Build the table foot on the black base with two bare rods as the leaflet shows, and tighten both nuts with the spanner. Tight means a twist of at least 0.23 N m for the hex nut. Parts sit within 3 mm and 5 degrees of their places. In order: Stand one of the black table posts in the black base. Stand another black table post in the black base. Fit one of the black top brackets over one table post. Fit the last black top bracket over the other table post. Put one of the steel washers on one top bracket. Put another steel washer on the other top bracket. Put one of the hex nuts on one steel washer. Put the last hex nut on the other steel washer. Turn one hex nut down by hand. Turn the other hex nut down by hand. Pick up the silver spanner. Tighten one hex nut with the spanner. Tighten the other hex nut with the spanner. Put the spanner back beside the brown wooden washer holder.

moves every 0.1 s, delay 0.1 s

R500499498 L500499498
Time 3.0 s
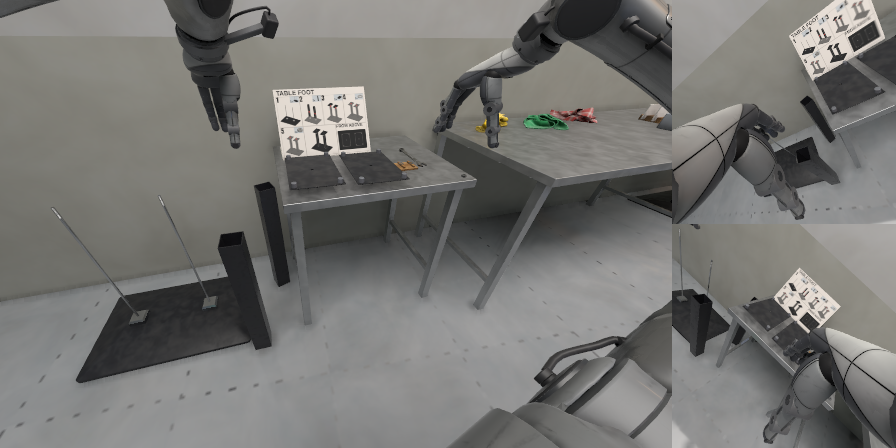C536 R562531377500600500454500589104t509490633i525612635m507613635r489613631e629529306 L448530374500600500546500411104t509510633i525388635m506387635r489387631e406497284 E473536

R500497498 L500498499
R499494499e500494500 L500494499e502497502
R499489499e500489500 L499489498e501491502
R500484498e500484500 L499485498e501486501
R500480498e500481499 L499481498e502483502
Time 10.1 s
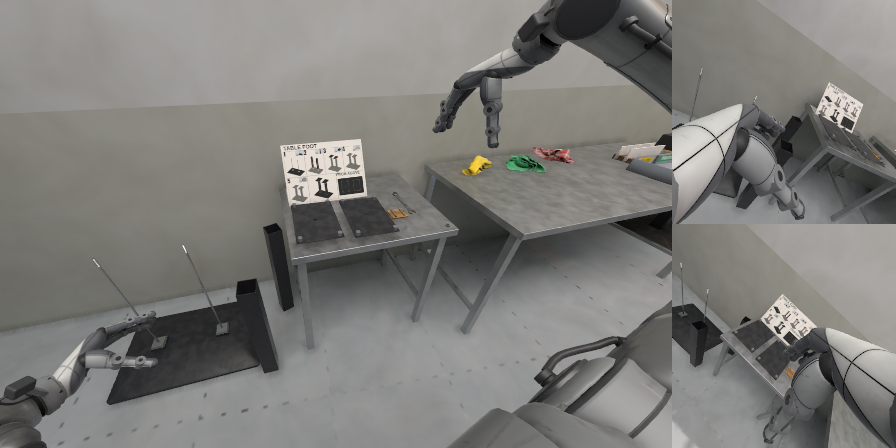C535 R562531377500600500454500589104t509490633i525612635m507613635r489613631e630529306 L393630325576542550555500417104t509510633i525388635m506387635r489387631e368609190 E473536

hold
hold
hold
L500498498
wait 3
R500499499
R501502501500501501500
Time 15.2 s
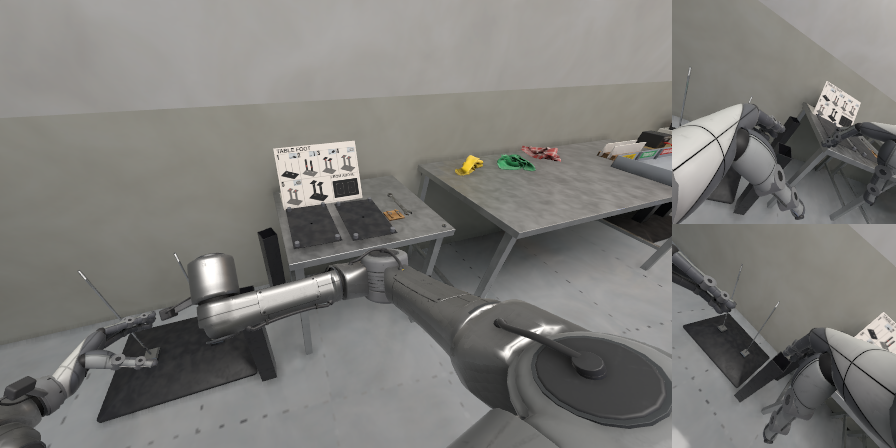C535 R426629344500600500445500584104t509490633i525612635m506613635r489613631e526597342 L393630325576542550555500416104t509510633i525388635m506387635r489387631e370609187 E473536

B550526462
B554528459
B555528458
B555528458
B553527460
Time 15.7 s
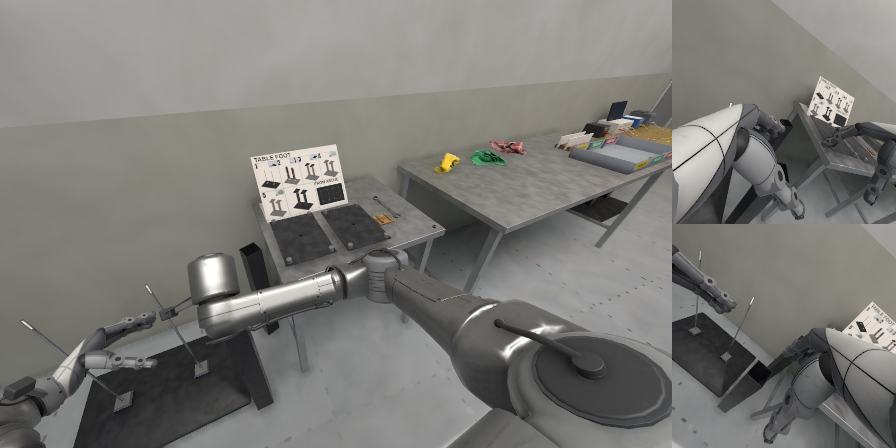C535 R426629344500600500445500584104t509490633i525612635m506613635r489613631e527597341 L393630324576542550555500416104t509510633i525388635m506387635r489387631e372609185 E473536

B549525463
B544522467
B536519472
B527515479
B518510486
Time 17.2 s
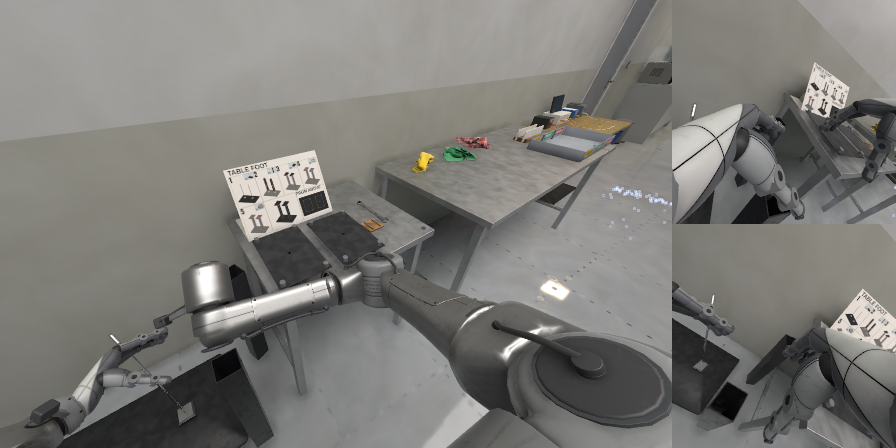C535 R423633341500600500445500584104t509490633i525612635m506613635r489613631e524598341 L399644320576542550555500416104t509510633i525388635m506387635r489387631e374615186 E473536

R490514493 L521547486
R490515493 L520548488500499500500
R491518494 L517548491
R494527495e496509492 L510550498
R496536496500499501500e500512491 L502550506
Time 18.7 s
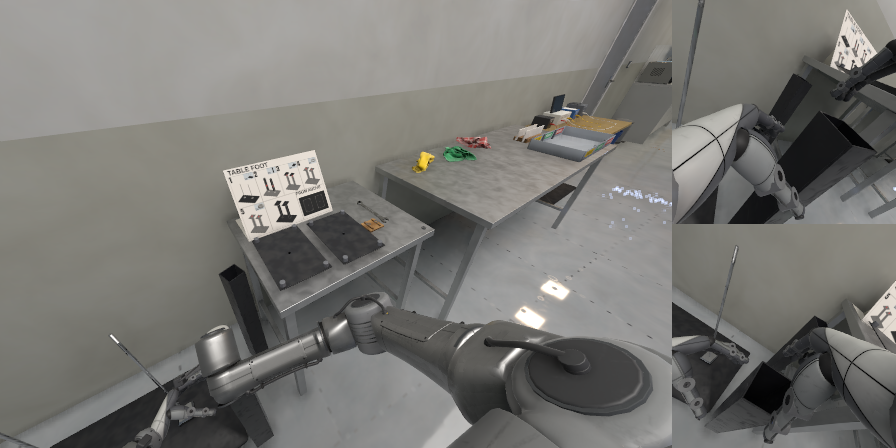C535 R416678337500600500444500583104t509490633i525612635m506613635r489613631e519615326 L401709327576542550555500417104t509510633i525388635m506387635r489387631e383623225 E473536

hold
hold
R501499500 L502499500
R501499500
hold
R501499500
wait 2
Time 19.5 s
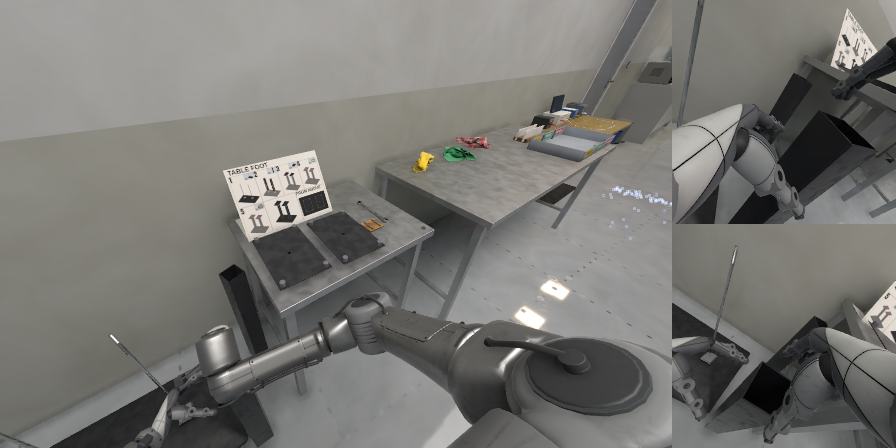C535 R416678337500600500444500583104t509490633i525612635m506613635r489613631e519615326 L402709327576542550555499417104t509510633i525388635m506387635r489387631e383623224 E473536

E509504
E533515
E564529
E588540
E592542
E574533
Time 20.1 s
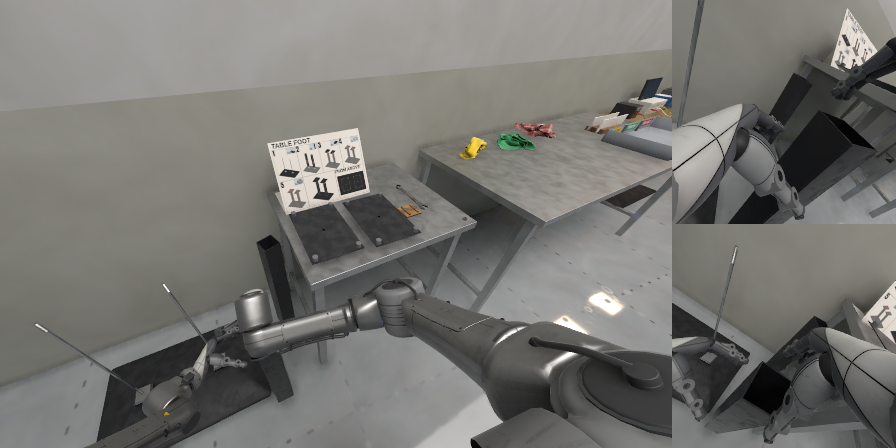C541 R441676353500600500463500593104t509490633i525612635m506613635r489613631e540613321 L425707347584542533537499407104t509510633i525388635m506387635r489387631e385621250 E485541

hold
hold
hold
hold
hold
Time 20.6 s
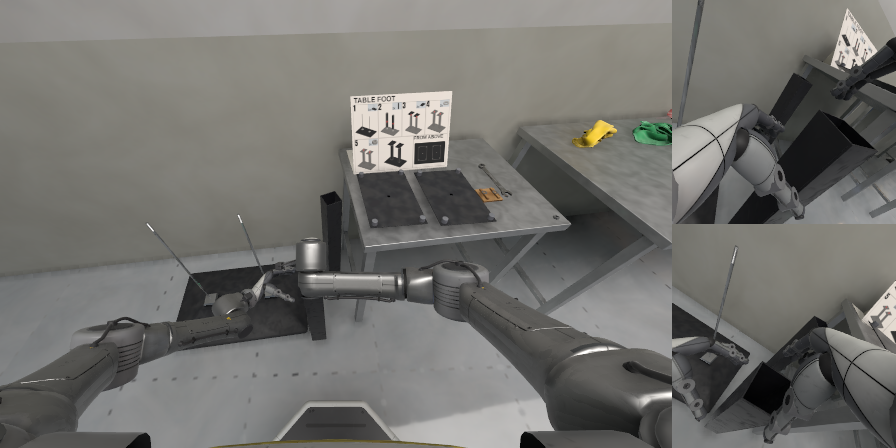C548 R475674366500600500488500599104t509490633i525612635m506613635r489613631e562611309 L457704363590542511512499401104t509510633i525388635m506387635r489387631e394619280 E500548

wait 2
R499510500t500503501i500497501m500497500r500497500 L509502501t500497501i500503501m500503500r500503500
R498522500t501505501i500495501m500495500r500495500 L517506502t501495501i500505501m500505500r500505500
R499527500m500495500r500495500 L523508503m500505500r500505500
R500527500t501504500i500497500m500495500r500495500 L524508503t501496500i500503500m500505500r500505500
R500526499t501503499i500497499m500495500r500495500e490506494 L525507502t501497499i500503499m500505500r500505500
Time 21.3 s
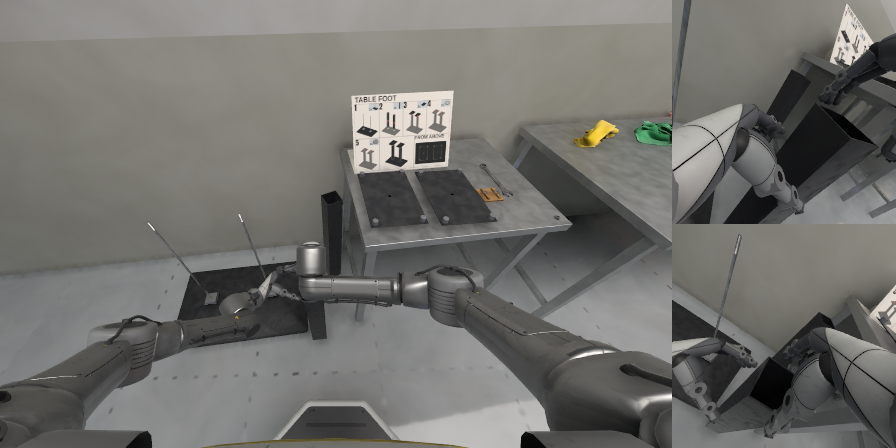C548 R474682366500600500488500599097t509495634i525607636m506608635r489608631e559613307 L463707364590542510512499401097t509505634i525393636m506392635r489391631e400621282 E500548

R501523498t501503500m500495500r500495500e491504495 L522505501t501497499m500505500r500505500
R501513499t501504500i500497500m500495500r500495500e494503497 L514502501t501496500i500503500m500505500r500505500
R501504499500500500500t501505500i500495500m500495500r500495500 Lt501494500i500505500m500505500r500505500
Ri500495500m500495500r500495500 Lt501493500i500506500m500505500r500505500
Rt501505500i500496500m500495500r500495500 Lt501494500m500505500r500505500
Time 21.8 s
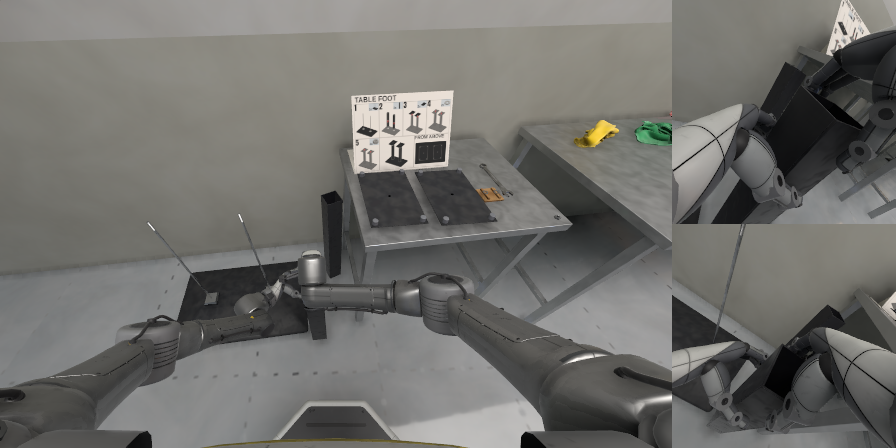C548 R474692366500600500488500599084t510501634i525602636m506600635r489600631e555615304 L472710366590542510512499401084t511499634i525398636m506400635r489399631e407624283 E500548

Rt501505500i500495500m500495500r500495500 Lt501494500i500505500m500505500r500505500
Rt501505500i500495500m500495500r500495500 Lt500499500i500505500m500505500r500505500
Rt500501500i500495500m500499500r500495500 Li500505500m500501500r500505500
Rt500506500i500497500m500499500r500499500 Lt500497500i500501500r500501500
Rt501522499i500491500m500495499r500498500 Lt501482500i500506500m500503500r500501500
Rt503535496i499484499m500491499r500496500 Lt502468497i499514500m500508499r500503500
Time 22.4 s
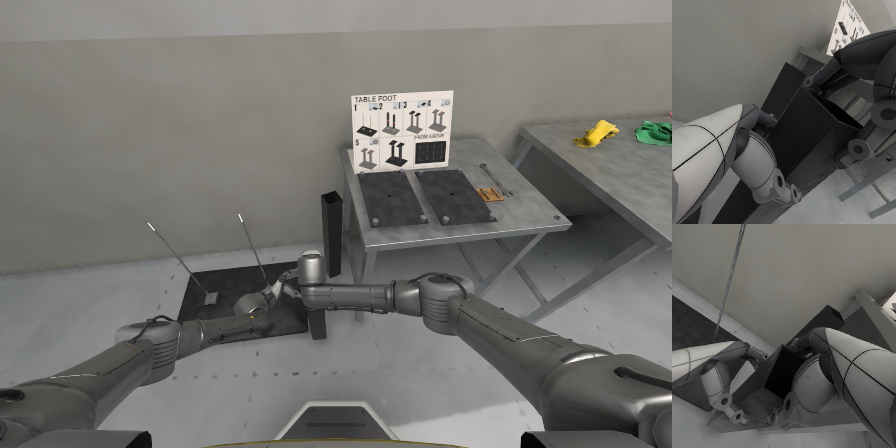C548 R474692366500600500488500599074t511505634i525594635m506595635r489594631e555615304 L472710366590542510512500401074t511496633i525406635m506405635r489406631e407624283 E500548

Rt503538494i499480499m500489499r500494500 Lt503460494i499520499m500511499r500505500
Rt503539493i499478498m500487498 Lt503462494r500506500
Rt503538493 Lt503461493i499521498m500513498
Rt503538493 Lt503461493
R501498500t503538493 Lt503461493
R501494500t503538493 L501494499t503461493
R501488499t503538493 L501489499t503461493
R500479500t503538493 L501480499t503461493
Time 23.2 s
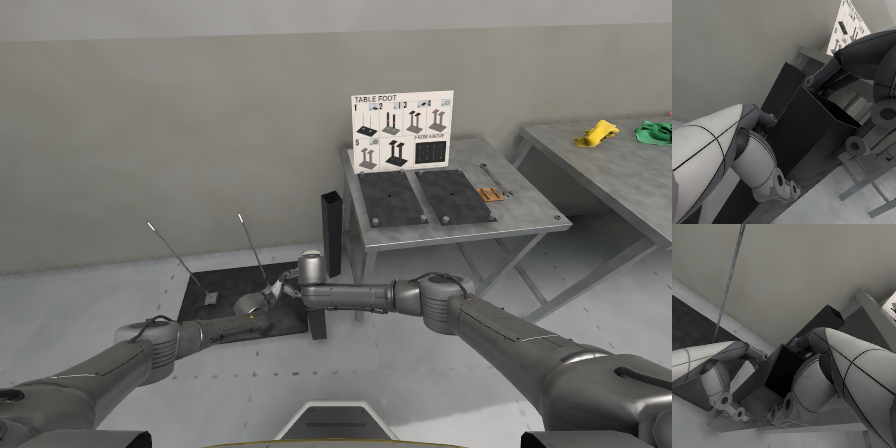C548 R474691366500600499488501599070t512508634i525594635m507594635r489595631e555615304 L472710365590542510512499401070t512492634i525406635m506406635r489405631e407624282 E500548

R499470499t503538493 L500471499t503461493
R499460498t503538493 L501462498t503461493
R500450499t503538493e510485514 L501453498t503461493
R500444499t503538493e509481517 L501447499t503461493
R500442500t503538493e507480517 L501444499t503461493
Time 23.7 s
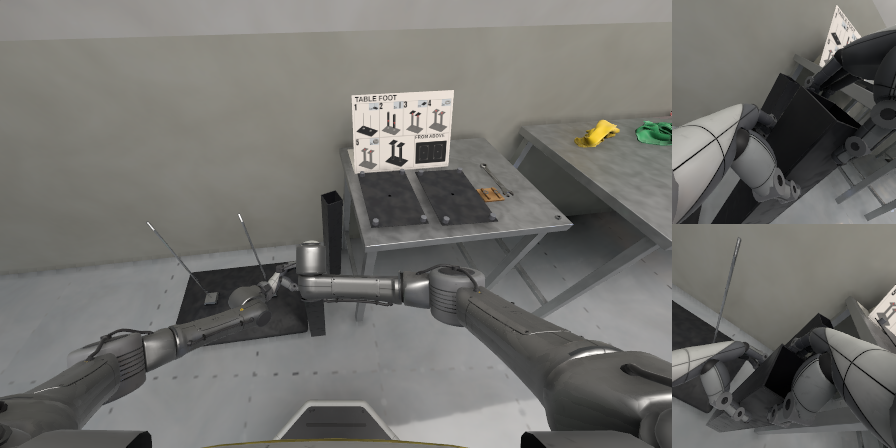C548 R474676365500600500488500599070t512508634i525594635m507594635r489595631e561611308 L472694365590543510512499401070t512492634i525406635m506406635r489405631e394623273 E500548

R500441500t503538493e505480517 L501444499t503461493
R500441499t503538493e503479517 L501443499t502461493
R500441499t503538493e501478516 L501444499t502461493
R500441500t503538493e500477516 L501444499t502461493
R500441500t503538493e499477516 L501444499t502461493
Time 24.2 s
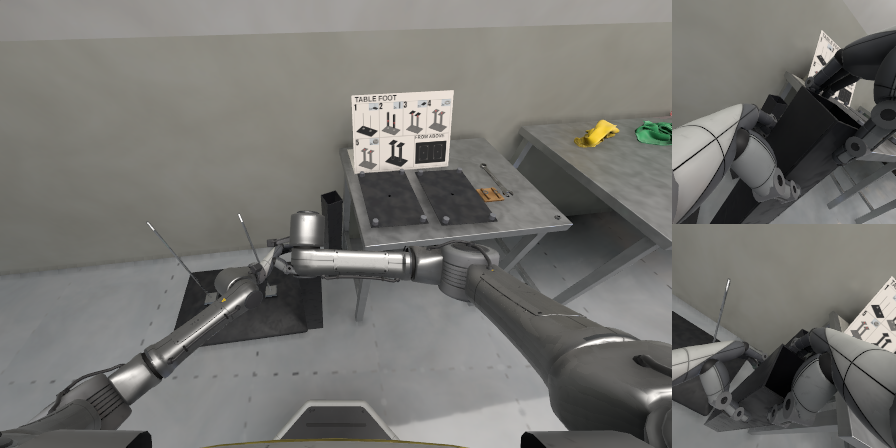C548 R474648365500600500488500599070t512508634i525594635m507594635r489595631e564602316 L471666365590543510512499401070t512492634i525406635m506406635r489405631e392628256 E500548

R500441500t503538493i498479498e497476516 L502445499t502461493
R500441500t503538493e496475516 L502444500t502461493
R500441500t503538493e494474515 L501444500t502461493
R500441501501501500500t503538493e493472515 L501444501501501499500t502461493
R501442502501502500500t503538493e492471514 L501445502t502461493
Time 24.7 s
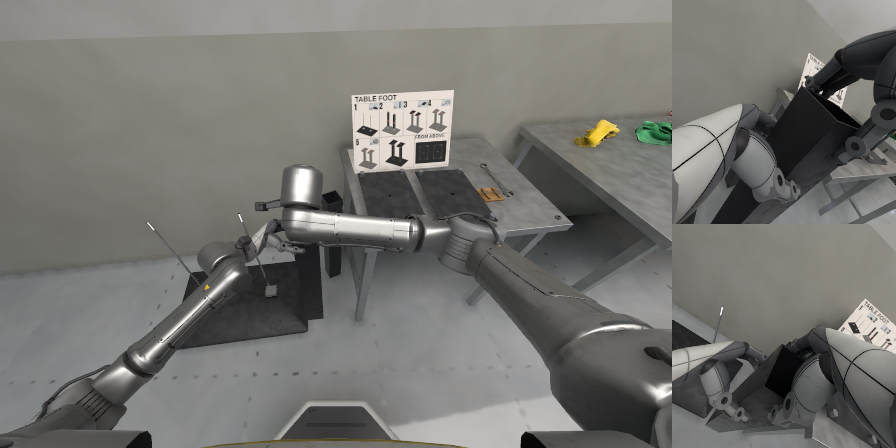C548 R474618366500600499488501599070t512508634i525594635m507594635r489595631e563590323 L472637365590543510512499401070t512492634i525406635m506406635r489405631e390627256 E500548

R501442503500502500500t503538493e491470514 L501445502501502500500t502461493
R500441503500502500500t503538493e491466514 L501444503501502500500t502461493
R500441503t503539493e496452517 L501444503500502499500t502461493
R501441503501502500500t503539493e503437518 L501444503500502499500t502461493
R502441503501503500500t503539493e505428515 L502444503501502500500t502461493i499521498
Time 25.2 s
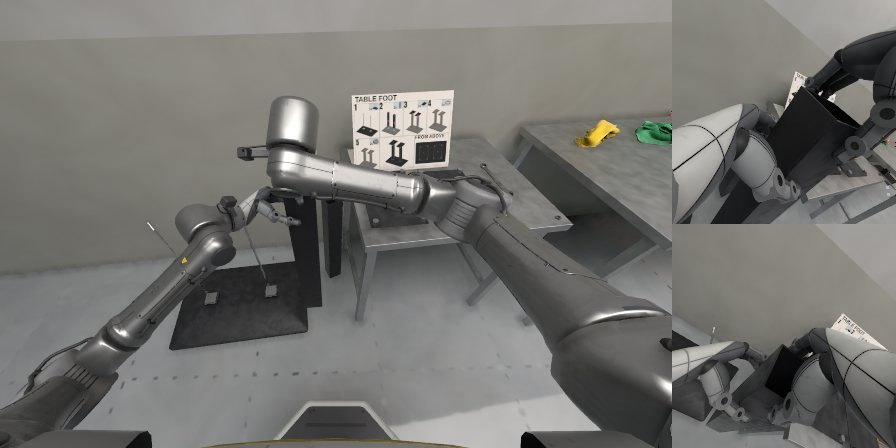C548 R474590368500600499490501600070t512508634i525594635m507594635r489594631e560572331 L472608367590542508509499400070t512492634i524406635m506406635r489405631e384619267 E500548

R501440502500502500500t503538493e505422510 L501443503501502500500t502461493
R501440502500502500500t503538493e505424504 L501443502t502461493e494484520
R501441501t503538493e504429498 L501444501500501500500t502461493e493472529
R501441501t503538493e500443495 L501444501500502500500t501461493
R501442501501502500500t503538493e495458494 L501445501t501461493
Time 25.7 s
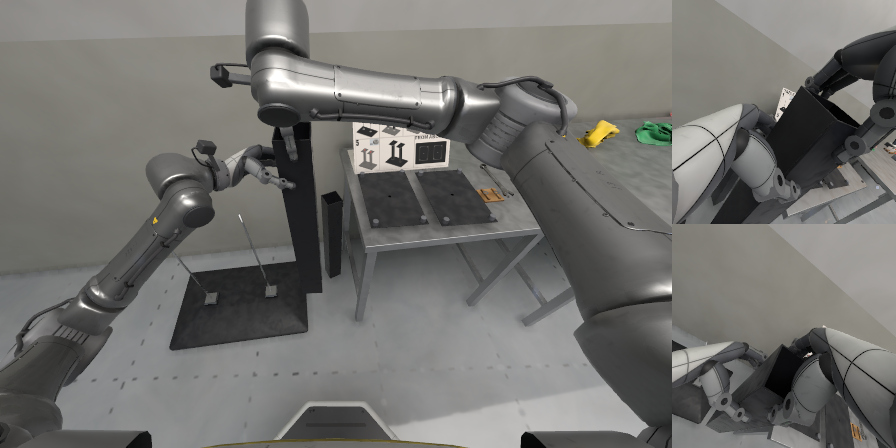C548 R474562370500600499494501600070t512508634i525594635m507594635r489594631e563533335 L472580369591542505506499400070t512492634i524406635m506406635r489405631e380606282 E500548

R501442501t503538493e495454491 L501444501501501500500t501461493
R501442501t503538493e495454489 L501444501t501461493
R502441500501501501500t503538493e492463489 L501444500501501500500t501461493
R502442500t503539493e491462487 L501444500t501462493
R501442501500502500500t503539493e490459483 L501445501500501500500t501461493
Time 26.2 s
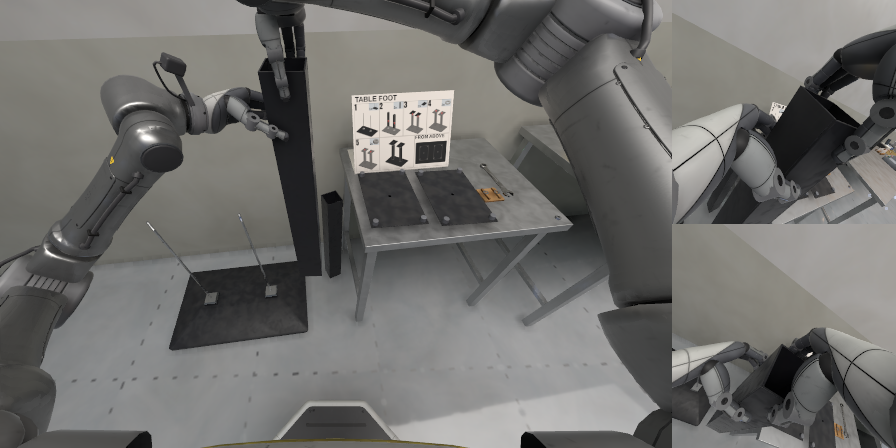C548 R474532371500600500496500600070t512508634i525594635m507594635r489594631e560510330 L472551371591542503504500400070t512492634i524406635m506406635r489405631e377587296 E500548

R501442500t502538493e485462483 L501444500t501461493
R501442500501501500500t502539493e484470484 L501444500501501500500t501461493
R502443500t502538493e481474485 L501445500t501461493
R502446500501501500500t502538493r501494500e479476484 L501448500501501500500t501461493
R502451500501502500500t502539493e477479484 L501453500t501462493
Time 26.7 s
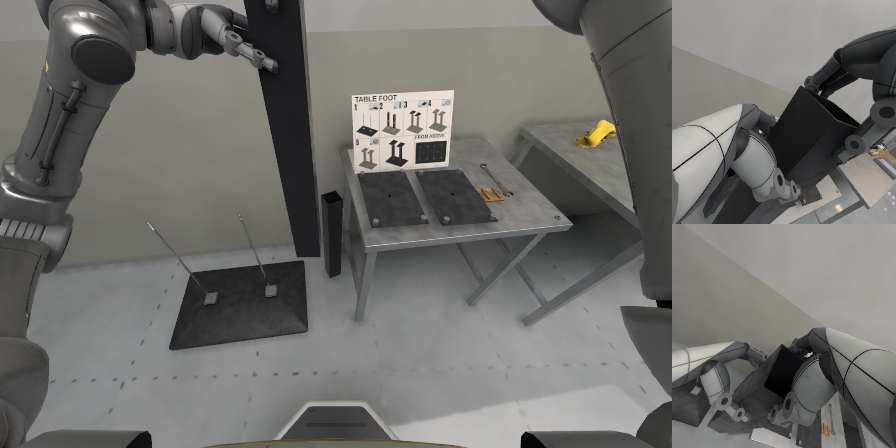C548 R474504373500600499498501600070t512508634i525594635m507594635r489594631e553491321 L472522372591542501502499400070t512492634i524406635m506406635r489405631e378566308 E500548

R501461499t502539493e480484487 L501463499t500462493
R501471498t502539493e485489490 L501474498t500462493
R502483498t502539493e491495494 L502485498t500462493
Rt502539493e496500498 Lt500462493
Rt502539493 Lt500462493r501506500
